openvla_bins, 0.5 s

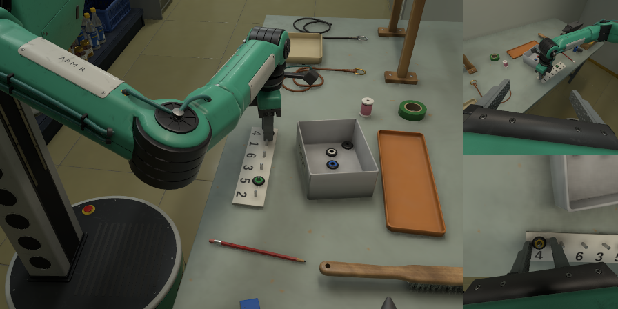R 82 -55 986, 5 77 63, 3 63 -77, 34. L -52 -451 985, 46 85 -24, -86 37 -34, 110. Camera 625, -4 -76 -65

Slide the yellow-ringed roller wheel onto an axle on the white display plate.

121 85 90 146 160 90 122 128 128 128 128 128 128 255
